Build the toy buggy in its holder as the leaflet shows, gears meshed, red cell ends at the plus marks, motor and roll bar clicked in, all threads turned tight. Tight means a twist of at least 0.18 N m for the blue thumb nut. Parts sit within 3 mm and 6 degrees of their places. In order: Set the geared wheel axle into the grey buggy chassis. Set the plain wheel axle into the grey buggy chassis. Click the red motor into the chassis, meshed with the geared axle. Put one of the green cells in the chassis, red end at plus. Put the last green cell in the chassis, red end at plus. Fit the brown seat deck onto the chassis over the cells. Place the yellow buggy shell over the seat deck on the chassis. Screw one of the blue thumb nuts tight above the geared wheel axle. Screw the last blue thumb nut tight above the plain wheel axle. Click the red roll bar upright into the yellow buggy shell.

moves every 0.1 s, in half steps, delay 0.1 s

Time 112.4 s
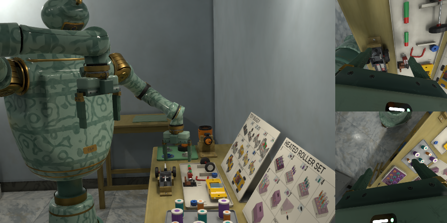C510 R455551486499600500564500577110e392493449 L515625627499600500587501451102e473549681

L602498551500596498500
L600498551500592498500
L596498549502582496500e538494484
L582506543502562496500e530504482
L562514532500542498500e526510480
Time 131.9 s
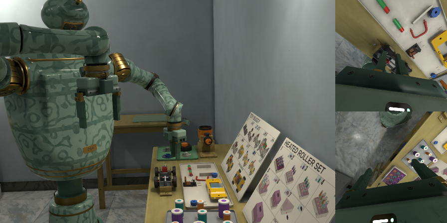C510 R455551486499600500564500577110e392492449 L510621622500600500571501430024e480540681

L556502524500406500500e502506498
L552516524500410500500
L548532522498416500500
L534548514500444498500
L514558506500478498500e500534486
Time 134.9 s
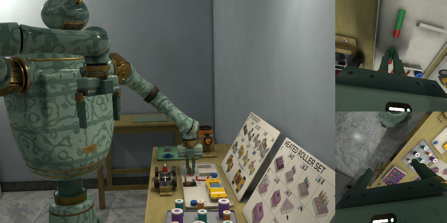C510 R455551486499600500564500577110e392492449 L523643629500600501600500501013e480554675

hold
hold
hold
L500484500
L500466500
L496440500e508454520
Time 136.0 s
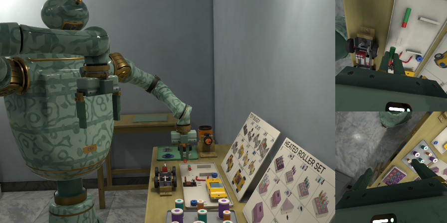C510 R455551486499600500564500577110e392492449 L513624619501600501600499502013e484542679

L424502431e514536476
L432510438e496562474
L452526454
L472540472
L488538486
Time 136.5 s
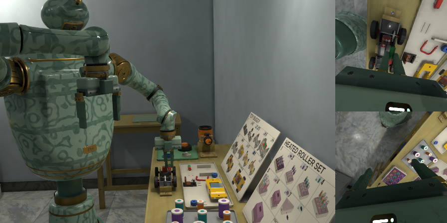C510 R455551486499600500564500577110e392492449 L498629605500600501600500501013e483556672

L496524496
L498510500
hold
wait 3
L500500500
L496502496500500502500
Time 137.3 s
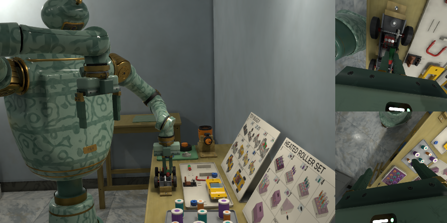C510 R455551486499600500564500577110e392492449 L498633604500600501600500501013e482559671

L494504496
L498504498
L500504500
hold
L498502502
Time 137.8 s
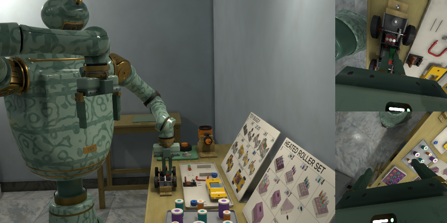C510 R455551486499600500564500577110e392492449 L497634603499600501600501501013e481560671

L498504502
L500504502
L500504502
L500508502
L500510500
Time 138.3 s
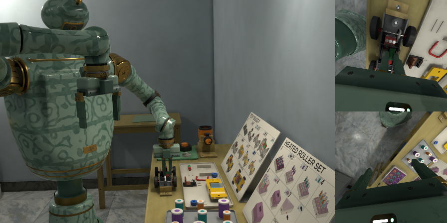C510 R455551486499600500564500577110e392492449 L497635604499600501600501501013e481560671

L500510498
hold
hold
L500498500498500500510
L500498500500500500508
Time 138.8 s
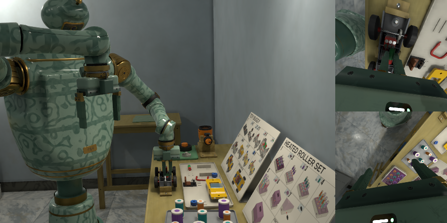C510 R455551486499600500564500577110e392492449 L497637604499600501600501501013e480561670

hold
L498492500
L498476502
L504454510
L512434522e530432526
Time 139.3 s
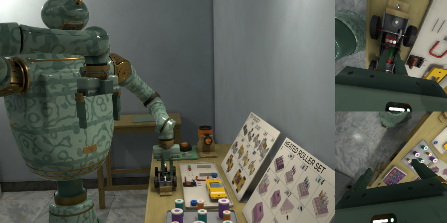C510 R455551486499600500564500577110e392492449 L497633604499600501600501501021e483557672

L524444546500500502500e524410536
L540472570e508406540
L551492582498502500500e478434538
L557498588e438486536
L559500592500500498500e412532527
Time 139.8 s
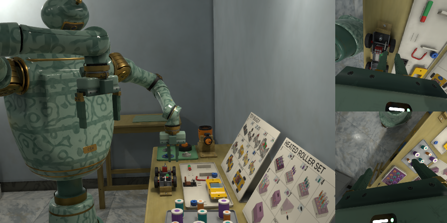C510 R455551486499600500564500577110e392492449 L507624621499600500600501501021e479540682

L557500594e418544515
L555508590502500498500e440546502
L551520584e464536496
L538536562502500498500
L520550530
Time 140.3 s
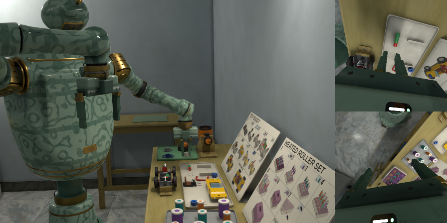C510 R455551486499600500564500577110e392492449 L522626645499600499600501501021e466549683

L506548510
L502532502
L500518500
hold
hold
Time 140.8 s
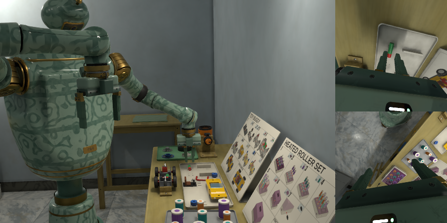C510 R455551486499600500564500577110e392492449 L523636648500600500600500501021e466553681

hold
hold
L498508500500500500503
L496516500
L496524502500498500500
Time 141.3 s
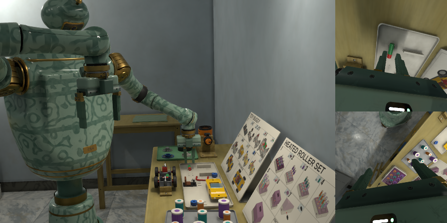C510 R455551486499600500564500577110e392492449 L523638647500600500600500501024e466554681

L498528502
L500524500
L500514500
L500506500
hold
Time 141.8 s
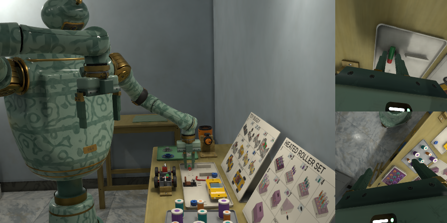C510 R455551486499600500564500577110e392492449 L522643648500600500600500502024e466557679

hold
hold
L498498500500500500486
hold
hold
L500500500
L500500500500500500496
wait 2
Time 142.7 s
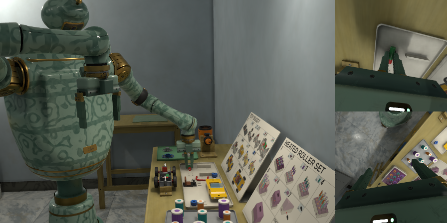C510 R455551486499600500564500577110e392492449 L522643648500600500600500502013e466557679

L500482500
L498460500e494482512
L496428498500502500500e494466520
L492408492500510500500
L482424476502544498500
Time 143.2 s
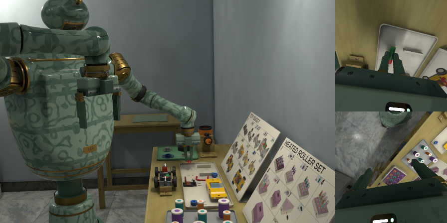C510 R455551486499600500564500577110e392492449 L522628647501600500600499499013e464550683

L470454460504582496500e484498504
L466478452504598494500e478516498
L466494452504600494500e490508498
L466500454506600494500e502496502
L468500454506600494500e510492502
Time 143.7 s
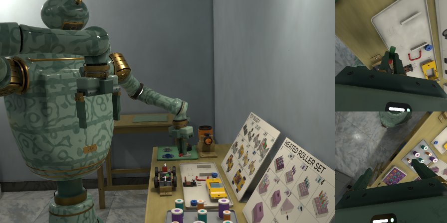C510 R455551486499600500564500577110e392492449 L514622635506600501563497422013e462549684

L468498456508598494500e514490502
L470498458508598494500e520486502
L470500458510600494500e530484500
L468500458510598494500e538482496
L468498458512598494500e546480492
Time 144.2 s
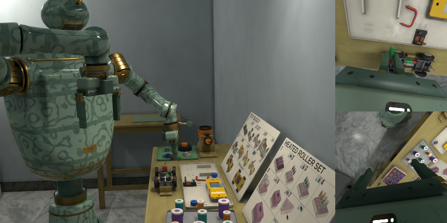C510 R455551486499600500564500577110e392492449 L506622623512599501473505404013e470546684

L468498458514598494500e556480486
L468498456514598494500e564484478
L466500454516598494500e568492470
L466504454518596494500e542524468
L468510454516588496500e508556470
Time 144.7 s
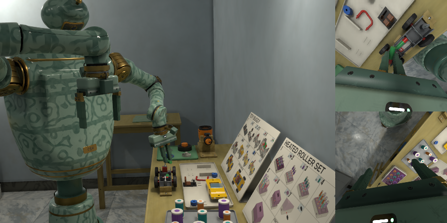C510 R455551486499600500564500577110e392492449 L497623610519598502407518467013e485545677

L474528462512562498500
L482546474506532498500
L490542486502512498500
L496528496
L500514500
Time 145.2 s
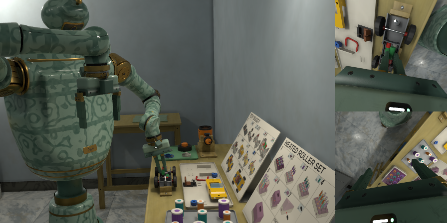C510 R455551486499600500564500577110e392492449 L493632604521598502402521499013e480559672

hold
hold
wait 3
L500502500498502500500
L500504500
L498504500
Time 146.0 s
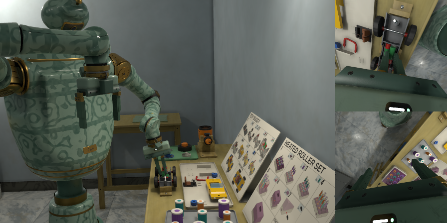C510 R455551486499600500564500577110e392493449 L493633604520598501402520499013e480558672

L498504500
L500504500
L500502498
L500502496
L500504498
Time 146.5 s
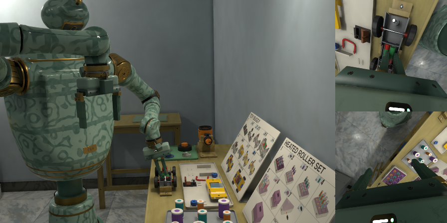C510 R455551486499600500564500577110e392493449 L493634603520598500402520499013e480559672

L500506500
L500506502
L500506502
hold
hold
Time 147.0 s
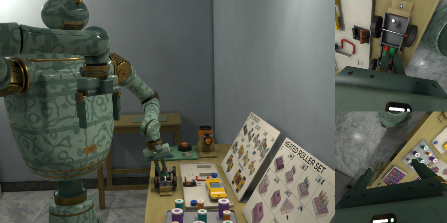C510 R455551486499600500564500577110e392493449 L493636603520598501402520499013e479560672

hold
L498500500500500500510
L498500500500500500508
hold
hold
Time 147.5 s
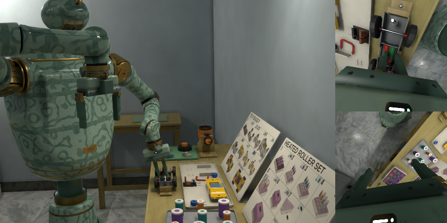C510 R455551486499600500564500577110e392493449 L492636603520598501402520499021e479560672

L502492500
L504478500
L516470498498486502500
L536472496492460506500e506496498
L546478492488436508500
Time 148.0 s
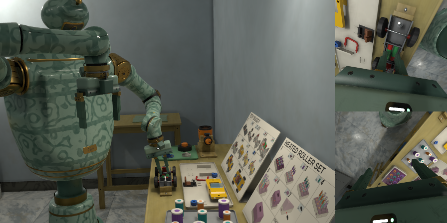C510 R455551486499600500564500577110e392492449 L497631603519598501403518485021e481558672

L546488492486420510500
L544494492486412512500e496522486
L542496494488410512500e494526482
L540498492490412512500e498526478
L540500492492416512500e504524476
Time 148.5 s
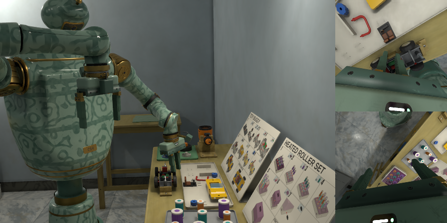C510 R455551486499600500564500577110e392492449 L509629601507600500444504417021e481564668

L538498494494424510500e508520478
L534498496498438508500e512514480
L526498496498454506500e510510482
L518498496498470504500
L510500498500484502500
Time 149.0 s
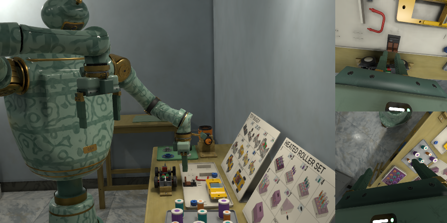C510 R455551486499600500564500577110e392492449 L517629599500600499494499400021e483567663

L504500500
hold
L500498500
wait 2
L500500500500500500524
hold
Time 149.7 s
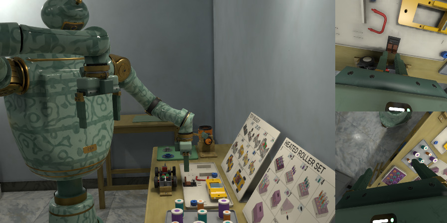C510 R455551486499600500564500577110e392492449 L517629599500600500497500400033e484568662

hold
hold
hold
L500508498
L502518496
L504534496502498498500
